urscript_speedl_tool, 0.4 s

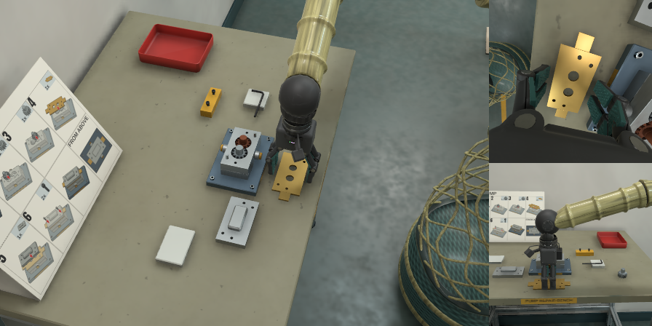R 114 1107 931, -1 100 0, -96 -1 28, 78. Camera 1132, 0 76 65, 100 0 0

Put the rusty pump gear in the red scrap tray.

speedl(in_tool([-0.008, 0.004, -0.154, -0.38, 0.08, 0.82]), a=5)
rq_move(164)
